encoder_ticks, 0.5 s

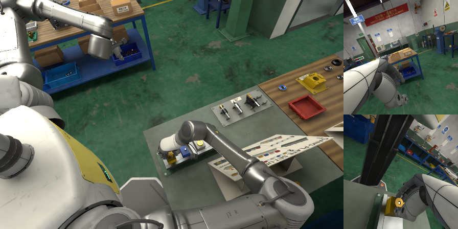R joints 61 46 -87 108 -76 56 103, 355 -55 106, 0 -1 -100, -74 68 -1, 21, tips 15 31 134, 26 69 135, 6 68 135, -11 47 60. L joints 100 89 -98 133 -125 101 -40, 499 422 360, 35 15 -93, -25 -94 -24, 33, tips 15 -26 134, 26 -75 135, 7 -75 135, -11 -43 71. Torso joints 839. Base. Camera 216 -301 880, 33 44 -84, 71 -70 -9
2747,2568,1058,3272,1186,2690,3224,21,15,31,134,26,69,135,6,68,135,-11,47,60,3184,3064,936,3560,627,3200,1597,33,15,-26,134,26,-75,135,7,-75,135,-11,-43,71,839,0,0,2048

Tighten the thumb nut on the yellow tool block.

2746,2574,1061,3278,1186,2684,3228,27,15,27,134,26,73,135,6,71,135,-11,47,61,3184,3064,936,3560,627,3200,1598,33,14,-27,134,26,-76,135,7,-75,135,-11,-44,71,839,0,0,2048
